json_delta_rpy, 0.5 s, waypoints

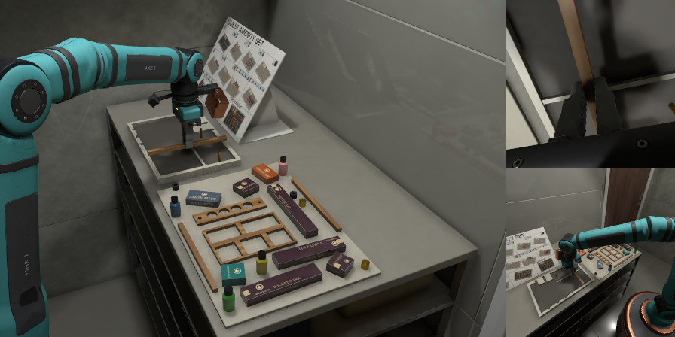R 512 495 62, -2 -1 -100, -12 99 -1, 11. Camera 311 -718 744, 26 81 -53, 95 -31 1

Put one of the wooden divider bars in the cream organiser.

{"arm": {"position": {"x": -17.1, "y": 180.7, "z": 3.3}, "rotation": {"roll": 0.4, "pitch": -1.0, "yaw": 0.4}, "grip": 0.00}}
